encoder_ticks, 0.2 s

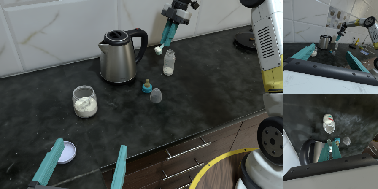R joints 53 35 8 67 12 80 67, 529 -549 167, 18 36 -91, -89 45 0, 12. L joints 41 12 12 123 67 88 43, 485 123 313, 24 -96 -12, -97 -24 2, 110. Camera 309 355 712, 24 -70 -67, -93 -35 3
2650,2442,2134,2815,2185,2960,2809,12,2514,2181,2186,3442,2810,3049,2540,110

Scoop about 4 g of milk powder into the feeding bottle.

2702,2466,2148,2757,2174,3000,2793,0,2514,2181,2186,3442,2810,3048,2540,110
